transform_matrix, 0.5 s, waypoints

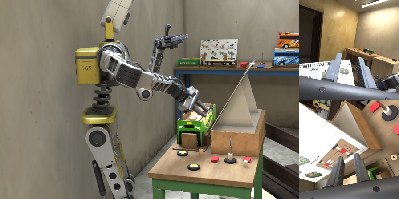R 466 -256 194, 75 14 -65, -43 -65 -63, 21. L 410 96 505, 53 -82 22, -83 -55 -7, 31. Base. Camera 201 -2053 665, 1 98 -22, 100 -2 -4
right matrix: 0.509 -0.426 0.748 0.466 -0.749 -0.648 0.141 -0.256 0.424 -0.632 -0.648 0.194; gripper: 0.021
left matrix: -0.180 -0.830 0.528 0.410 0.143 -0.553 -0.821 0.096 0.973 -0.073 0.218 0.505; gripper: 0.031
base: 0.000 0.000 0.000

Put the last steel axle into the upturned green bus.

right matrix: 0.788 -0.085 0.610 0.499 -0.138 -0.990 0.041 -0.350 0.601 -0.116 -0.791 0.164
